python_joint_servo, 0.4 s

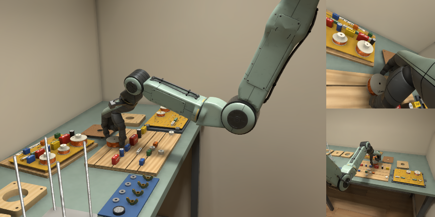R joints -1 14 94 -14 -74 23, 674 -19 40, 0 0 -100, 93 -38 0, 44, tips 20 13 149, 20 99 150, 7 53 89, -13 49 79. Torso joints 669. Camera 57 906 503, 39 -87 -30, -91 -41 -1
arm.servo_j([-0.022, 0.248, 1.638, -0.253, -1.290, 0.402])
arm.gripper.move(0.044)
arm.move_thumb(0.020, 0.013, 0.149)
arm.move_index(0.020, 0.099, 0.150)
arm.move_middle(0.007, 0.053, 0.089)
arm.move_ring(-0.013, 0.049, 0.079)
torso.move(0.669)

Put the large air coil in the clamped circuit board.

arm.servo_j([-0.022, 0.246, 1.639, -0.253, -1.287, 0.403])
arm.gripper.move(0.040)
arm.move_thumb(0.020, 0.017, 0.149)
arm.move_index(0.020, 0.095, 0.150)
